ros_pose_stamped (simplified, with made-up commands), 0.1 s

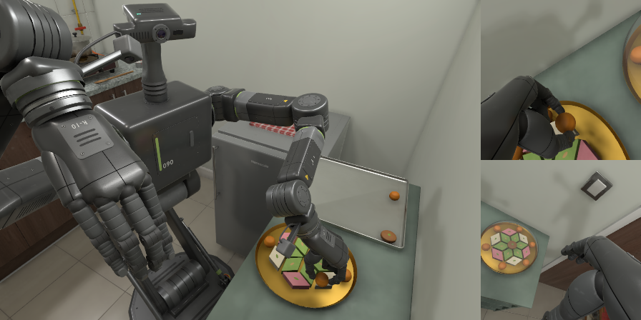R 424 -323 397, 0 0 -100, 100 0 0, 96, tips 15 -12 123, 21 106 124, 4 106 125, -13 107 122, -28 104 102. L 565 2 65, 0 0 -100, -93 -37 0, 15, tips 15 -26 124, 15 -68 125, 6 -44 66, -10 -41 59, -22 -41 53. Base. Camera 669 -420 655, -53 63 -57, 76 66 2
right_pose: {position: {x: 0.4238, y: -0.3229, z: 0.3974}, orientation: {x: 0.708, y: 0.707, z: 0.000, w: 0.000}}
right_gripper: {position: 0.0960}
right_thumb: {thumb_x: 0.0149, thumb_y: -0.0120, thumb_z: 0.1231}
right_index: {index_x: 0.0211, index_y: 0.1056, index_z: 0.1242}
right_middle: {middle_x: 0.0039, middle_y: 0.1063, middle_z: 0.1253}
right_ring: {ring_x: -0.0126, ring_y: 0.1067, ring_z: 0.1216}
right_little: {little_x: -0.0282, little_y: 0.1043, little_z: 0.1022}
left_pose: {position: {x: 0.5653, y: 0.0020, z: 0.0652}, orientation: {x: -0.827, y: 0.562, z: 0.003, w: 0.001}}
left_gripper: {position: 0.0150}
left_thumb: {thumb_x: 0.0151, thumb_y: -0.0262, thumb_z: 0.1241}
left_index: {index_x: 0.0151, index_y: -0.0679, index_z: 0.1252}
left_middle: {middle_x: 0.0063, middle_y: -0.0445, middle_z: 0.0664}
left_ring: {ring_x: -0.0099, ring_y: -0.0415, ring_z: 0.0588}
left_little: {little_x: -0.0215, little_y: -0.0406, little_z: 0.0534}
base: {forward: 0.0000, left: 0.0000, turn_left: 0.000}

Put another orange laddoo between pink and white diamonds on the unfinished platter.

right_pose: {position: {x: 0.4237, y: -0.3221, z: 0.3979}, orientation: {x: 0.708, y: 0.707, z: 0.000, w: 0.001}}
left_pose: {position: {x: 0.5632, y: -0.0189, z: 0.0587}, orientation: {x: -0.835, y: 0.550, z: -0.001, w: -0.002}}
left_gripper: {position: 0.0005}
left_thumb: {thumb_x: 0.0152, thumb_y: -0.0324, thumb_z: 0.1227}
left_index: {index_x: 0.0153, index_y: -0.0620, index_z: 0.1236}
left_middle: {middle_x: 0.0063, middle_y: -0.0446, middle_z: 0.0664}
left_ring: {ring_x: -0.0100, ring_y: -0.0417, ring_z: 0.0585}
left_little: {little_x: -0.0211, little_y: -0.0405, little_z: 0.0534}
